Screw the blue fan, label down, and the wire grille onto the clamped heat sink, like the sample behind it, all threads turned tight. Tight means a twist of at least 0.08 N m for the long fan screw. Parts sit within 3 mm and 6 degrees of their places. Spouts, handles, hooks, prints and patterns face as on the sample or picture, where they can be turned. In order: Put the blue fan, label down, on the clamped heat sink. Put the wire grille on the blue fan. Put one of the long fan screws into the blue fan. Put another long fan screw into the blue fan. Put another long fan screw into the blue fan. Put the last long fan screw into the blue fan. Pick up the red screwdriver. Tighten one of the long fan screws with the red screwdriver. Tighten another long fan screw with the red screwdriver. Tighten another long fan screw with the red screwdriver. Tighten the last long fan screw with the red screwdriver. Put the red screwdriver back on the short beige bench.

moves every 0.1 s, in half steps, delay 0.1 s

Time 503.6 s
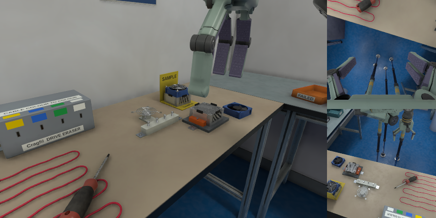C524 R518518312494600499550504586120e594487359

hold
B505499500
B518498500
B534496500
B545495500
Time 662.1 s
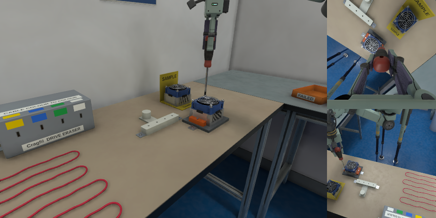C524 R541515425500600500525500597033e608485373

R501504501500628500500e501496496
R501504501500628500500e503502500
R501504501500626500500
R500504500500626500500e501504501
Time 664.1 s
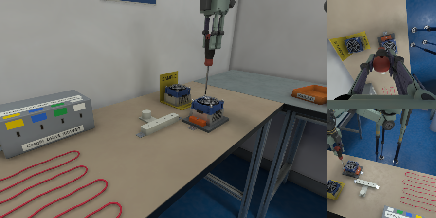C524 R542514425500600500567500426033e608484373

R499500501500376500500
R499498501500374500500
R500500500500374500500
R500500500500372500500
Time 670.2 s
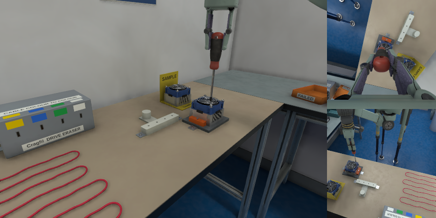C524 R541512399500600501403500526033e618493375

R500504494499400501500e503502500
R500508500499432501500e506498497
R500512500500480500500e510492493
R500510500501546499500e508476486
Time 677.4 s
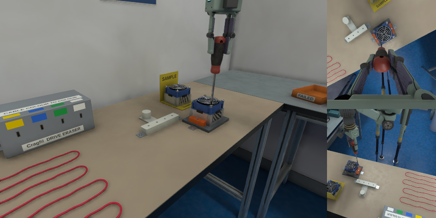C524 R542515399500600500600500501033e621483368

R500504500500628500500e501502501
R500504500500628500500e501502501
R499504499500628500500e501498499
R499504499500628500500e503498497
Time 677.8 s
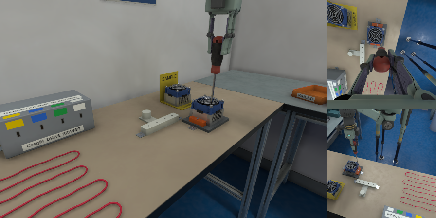C524 R542515398500600500563500422033e622483368

R499504499500618500500
R500504500500580500500
hold
R499504501500506500500
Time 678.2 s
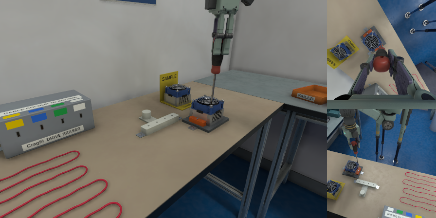C524 R542515398500600500512500401033e622480366

hold
hold
R500498500500502500500
R500490500500494500500
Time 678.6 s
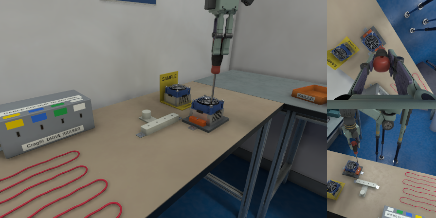C524 R541515398500600500512500401033e621480366

R501490501500452500500
R501494501500406500500e495542531
R499500501500380500500
R499500501500374500500
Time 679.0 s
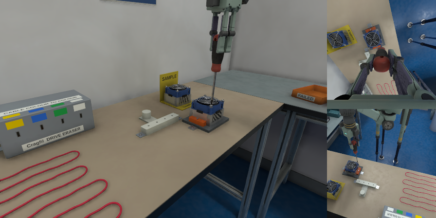C524 R542513398500600500552500415033e621483368

R500500500500374500500
R500500500500376500500e493520513
R499500501500374500500e497504503
R499498501500376500500e497500500
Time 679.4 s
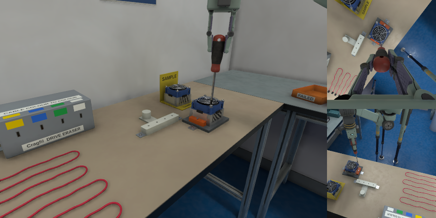C524 R541513399500600500599500488033e619491374

R499500499500374500500e499498499
R499500499500374500500e497504503
R500500500500376500500e500498500
R500500500500376500500e499502501
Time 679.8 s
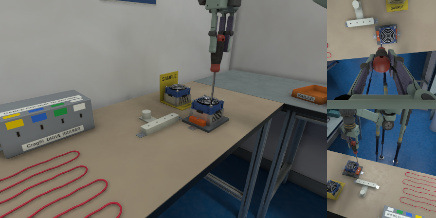C524 R541513398500600500571500570033e619491374

R500500500500374500500e500500500
R499498499500374500500e500500500
R499498499500376500500e500498500
R499500499500372500500e503498497
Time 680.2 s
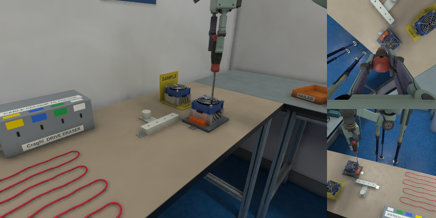C524 R541513398500600500491500600033e619491374

R500500500500374500500e501498499
R500500500500372500500e500502500
R501498499500376500500e501498499
R501500499500372500500e500506503
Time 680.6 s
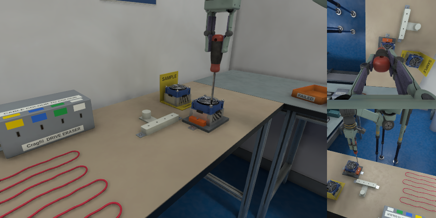C524 R541513398500600500416500555033e619491374

R501500499500374500500e501498499
R500502500500382500500e499508504
R500506500500424500500e501504501
R500512500500478500500
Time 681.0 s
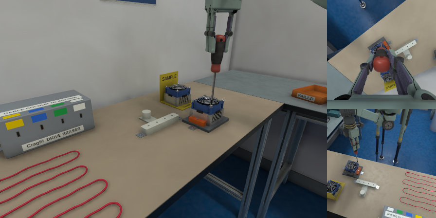C524 R541514398500600500403500474033e619492374

R500510500500544500500e509476484
R500506500500594500500
R499506501500620500500
R499504501499626499500
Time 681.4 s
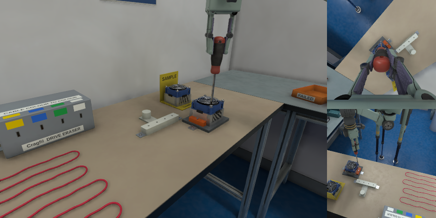C524 R541515398500600500403500522033e621486370

R499504501499628499500e502478486
R499504501500630500500e500500500
R501504501500630500500e502508504
R501504501500626500500e501502501
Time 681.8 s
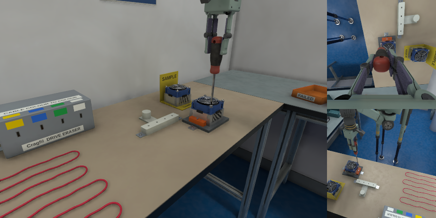C524 R541515398500600500446500584033e621483369

R501504501500630500500e501504501
R500504500499626499500e499498499
R501504501499628499500e500498497
R501504501500630500500e501502501
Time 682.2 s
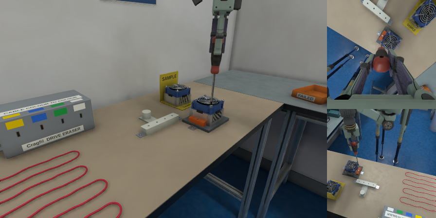C524 R541515399500600500543500590033e621483368

R501504501500628500500e502508504
R500504500500626500500e501502501
R500504500500626500500e501500499
R500504500500630500500e503498497
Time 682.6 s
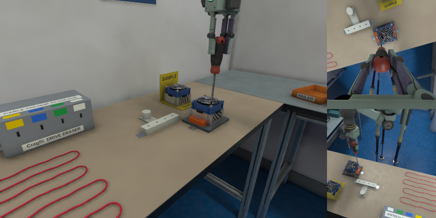C524 R541515398500600501597500524033e621483368

R500504500499630501500e501500499
R500504500499626501500e503506503
R500504500500628500500e503498497
R500504500500626500500e501502501
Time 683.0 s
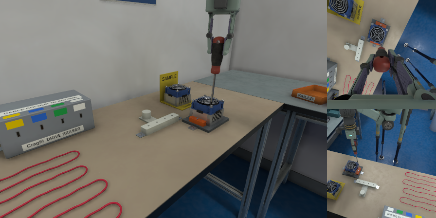C524 R542515398500600500585500448033e621483368

R500504500500626500500e503498497
R500504500500620500500
R500504500500578500500
R500504500500534500500
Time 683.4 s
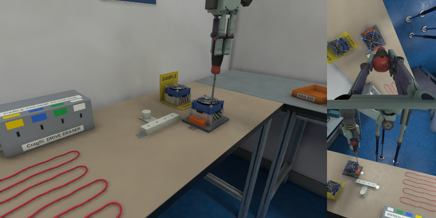C524 R542515398500600500515500401033e622480366

R499504501500508500500
hold
hold
R500498500500502500500e500510508
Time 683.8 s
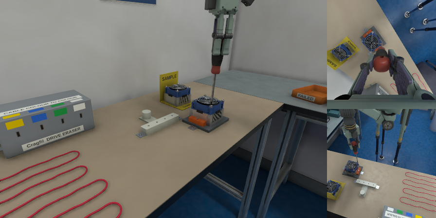C524 R541515398500600500512500401033e622480365

R500490500500494500500e499516513
R500490500500452500500e497526521
R500494500500406500500e493538529
R499500501500382500500
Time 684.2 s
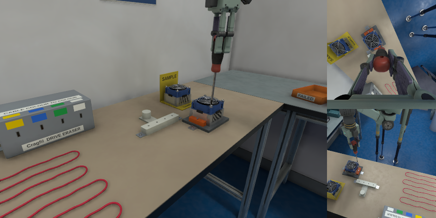C524 R542513398500600500533500406033e621483368

R500500503500374500500
R499500501500376500500e489532520
R500500500500376500500e497508506
R500500500500376500500e497502503
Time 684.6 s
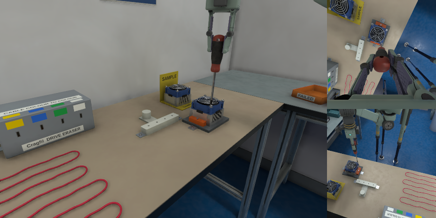C524 R541514399500600500594500466033e619491374

R500498500500374500500e500500500
R497500500500374500500e497500500
R497500500500376500500e497500500
R500500500500372500500e501498499
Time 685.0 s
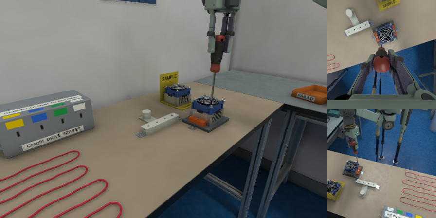C524 R541514399500600500585500552033e619491374

R500500500500374500500e500506503
R500498500500374500500e500500500
R499500499500374500500e500502500
R500498500500372500500e501498499
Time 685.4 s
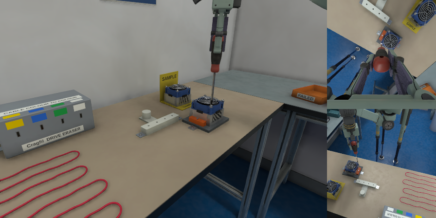C524 R541513399500600500513500599033e618492374

R500500497500374500500e504494496
R500500500500372500500e501498499
R501500499500374500500e501500499
R500498500500374500500e500502500
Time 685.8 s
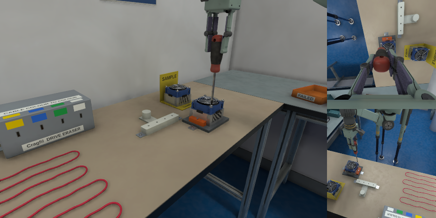C524 R541514398500600500431500572033e619491374

R501498499500372500500e503502500
R501500499500376500500e501498499
R501502499500382500500e500504503
R500508500500424500500
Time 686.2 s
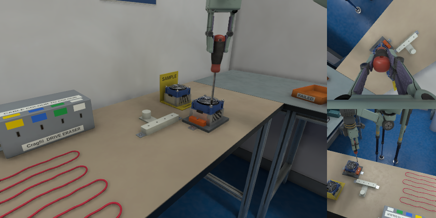C524 R541514398500600500400500492033e619491374

R499512499500476500500
R500510500500544500500
R499506501500594500500
R499506501499622499500
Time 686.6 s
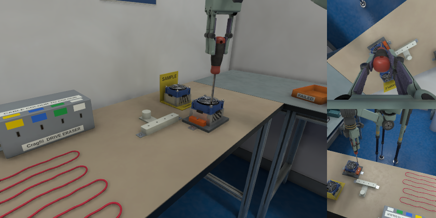C524 R541515398500600500401500490033e620492374

R499504501499626499500
R500504500500626500500e506468479
R500504500500630500500e502484489
R499504501499630499500e501494496
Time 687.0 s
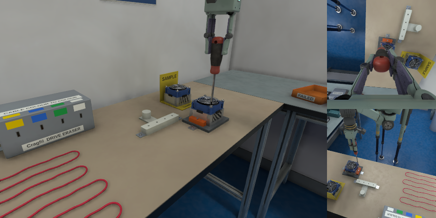C524 R541515398500600501437499578033e621484369

R500504503497628500500e500496497
R501504501500626500500e501502501
R500504500500628500500e502508504
R500504500500630500500e501500499
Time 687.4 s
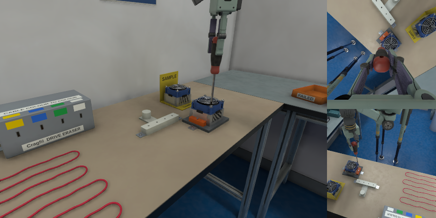C524 R541515398500600501509499600033e621483368

R501504501499630501500e501500499
R501504501499630501500e503502500
R501504501499626501500e500500500
R500504500499628499500e500504503
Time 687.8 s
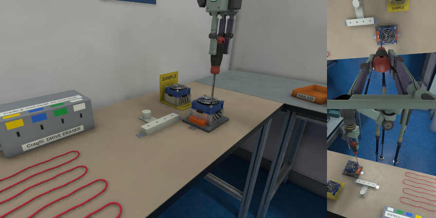C524 R541515399500600500584500554033e621484368

R500504500500626500500e500508506
R500504500500628500500e501498499
R500504500499630501500e501500499
R500504500500628500500e503498497
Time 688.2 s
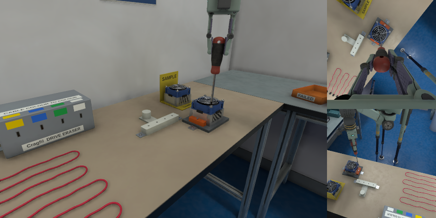C524 R542515398500600500595500469033e621484368

R500504500500630500500e501502501
R500504500500628500500e503494494
R500504500500622500500e503490491
R500504500500578500500
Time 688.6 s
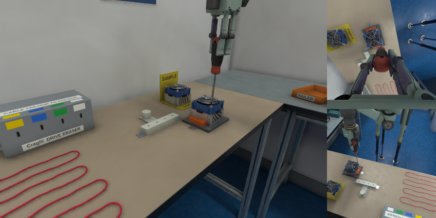C524 R542515398500600500526500403033e622482367

hold
hold
R499504501500502500500
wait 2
R500496500500502500500
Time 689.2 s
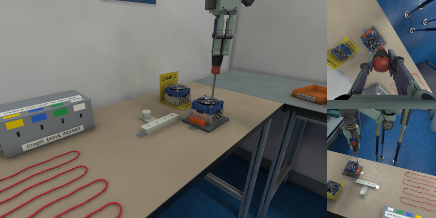C524 R542515398500600500512500401033e622481367

R500490500500494500500
R500490500500452500500
R499494501500406500500e493540529
R500500503500382500500
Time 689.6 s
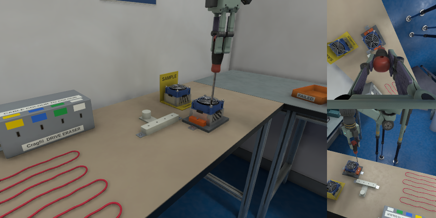C524 R542513398500600500534500406033e621482367

R500502503500378500500
R500500500500376500500e491532522
R500500500500374500500e495516512
R500500500500374500500e499496499
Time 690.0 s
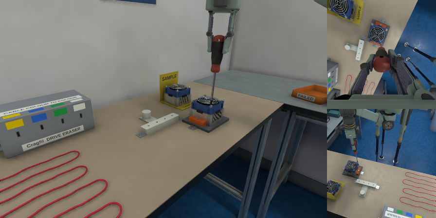C524 R541514399500600500594500466033e619491373

R500500500501374499500e500500500
R500498500500372500500e500500500
R497498500500376500500e501498499
R499500501500374500500e499502501
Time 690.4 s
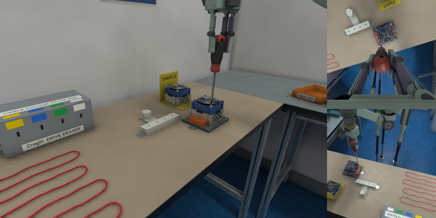C524 R541514399500600500585500552033e619491374

R499500499500372500500e499496499
R499500499500372500500e499504501
R499498499500374500500e500500500
R499500499500372500500e499502501
